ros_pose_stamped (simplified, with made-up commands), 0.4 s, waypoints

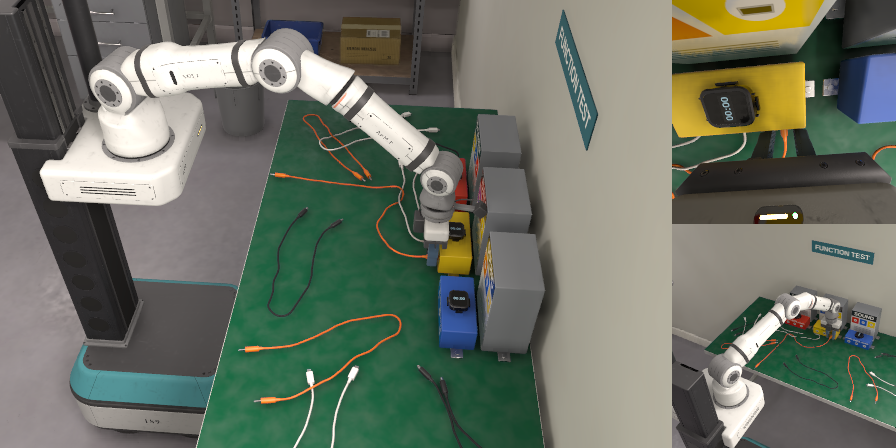R 741 -199 29, 0 0 -100, -1 -100 0, 25. Base. Camera 624 -1261 1090, -6 73 -68, 100 8 0
pose: {position: {x: 0.7408, y: -0.1991, z: 0.0287}, orientation: {x: -1.000, y: 0.006, z: -0.002, w: 0.000}}
gripper: {position: 0.0251}
base: {forward: 0.0000, left: 0.0000, turn_left: 0.000}

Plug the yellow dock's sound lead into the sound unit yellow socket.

pose: {position: {x: 0.7222, y: -0.1925, z: 0.0784}, orientation: {x: -1.000, y: -0.029, z: -0.002, w: 0.000}}
